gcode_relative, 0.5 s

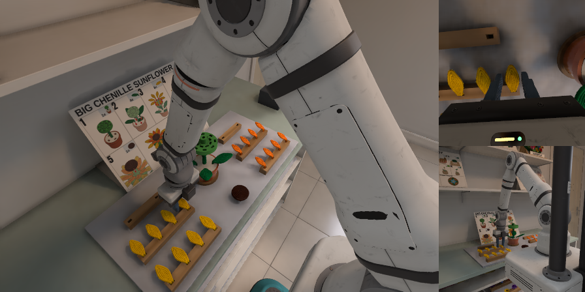R 524 10 44, 8 0 -100, 3 -100 0, 36. Base. Camera 218 222 644, 43 -55 -71, -78 -63 2

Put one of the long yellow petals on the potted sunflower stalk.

G91 G1 X0.1 Y0.0 Z-0.7 A-0.1 B-0.5 C0.0 S1.6
